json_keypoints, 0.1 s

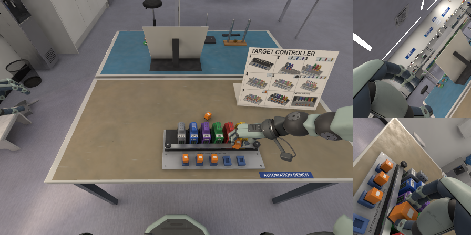R 408 -225 968, 5 11 -99, 31 94 12, 17, tips 12 22 104, 20 52 106, 6 52 105, -8 36 47. L 423 418 1183, 61 -22 -76, -71 27 -65, 34, tips 13 -16 104, 20 -63 105, 5 -63 105, -8 -34 55. Base. Head 0 53. Camera 126 1 1494, 61 0 -80, 0 -100 0
{"right": {"points": [401.7, -238.8, 1086.7, 402.2, -242.6, 965.3, 413.8, -207.8, 969.9], "thumb": [12.3, 22.5, 104.4], "index": [19.7, 51.7, 105.7], "middle": [5.5, 52.5, 105.0], "ring": [-8.2, 35.6, 47.0]}, "left": {"points": [350.3, 444.6, 1274.0, 404.2, 425.4, 1165.1, 442.7, 410.7, 1200.3], "thumb": [12.8, -16.0, 104.2], "index": [19.8, -62.6, 105.2], "middle": [5.1, -63.0, 105.0], "ring": [-8.3, -33.9, 55.1]}, "base": [0.0, 0.0, 0.000], "head": [-0.002, 0.918]}

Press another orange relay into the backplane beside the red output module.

{"right": {"points": [389.0, -233.8, 1047.0, 391.0, -228.3, 926.6, 394.5, -206.3, 929.7], "thumb": [14.3, 40.3, 99.3], "index": [18.2, 41.9, 102.5], "middle": [5.0, 44.9, 102.0], "ring": [-8.2, 35.7, 46.9]}, "left": {"points": [351.4, 444.6, 1273.8, 405.0, 425.4, 1164.7, 443.9, 410.6, 1200.2], "thumb": [12.6, -16.1, 104.2], "index": [20.3, -63.0, 105.0], "middle": [5.1, -63.1, 104.9], "ring": [-8.3, -33.9, 55.2]}, "base": [0.1, -0.1, 0.000]}
